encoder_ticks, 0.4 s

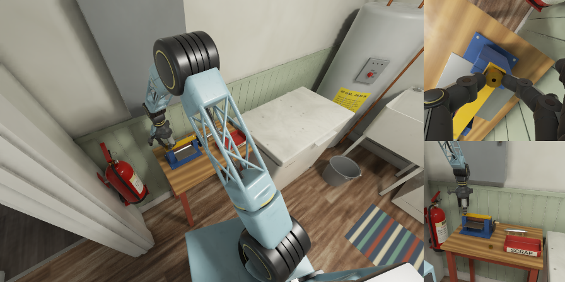R joints -22 41 2 97 -2 41 -23, 703 275 161, 0 0 -100, 68 74 0, 22, tips 0 -24 176, 30 95 176, 0 21 178, -30 95 176. Torso joints 567. Camera 17 182 916, 64 -18 -75, -27 -96 0
1797,2515,2066,3156,2026,2519,1789,22,0,-24,176,30,95,176,0,21,178,-30,95,176,567

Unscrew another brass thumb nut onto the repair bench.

1899,2524,2203,3156,1895,2532,1358,7,0,-13,172,30,95,176,0,3,171,-30,94,176,567
